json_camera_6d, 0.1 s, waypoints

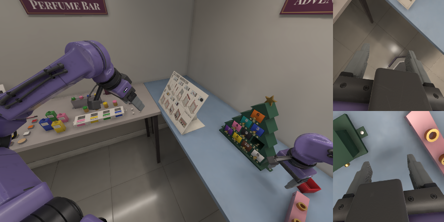R 476 267 504, 12 76 64, 17 62 -77, 71. L -129 -31 471, 28 46 84, 80 37 -47, 72. Base. Camera 1469, 0 -78 -62
{"right": {"position": [0.476, 0.267, 0.504], "rotation": [0.977, -0.204, 0.057, 0.174, 0.619, -0.766], "gripper": 0.071}, "left": {"position": [-0.129, -0.031, 0.471], "rotation": [0.530, -0.807, 0.260, 0.799, 0.374, -0.471], "gripper": 0.072}, "base": [0.000, 0.000, 0.000]}

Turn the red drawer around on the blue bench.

{"right": {"position": [0.617, 0.287, 0.505], "rotation": [0.999, -0.034, 0.035, 0.048, 0.624, -0.780], "gripper": 0.071}, "left": {"position": [-0.130, -0.031, 0.471], "rotation": [0.529, -0.808, 0.258, 0.800, 0.374, -0.468], "gripper": 0.072}, "base": [0.000, 0.000, 0.000]}
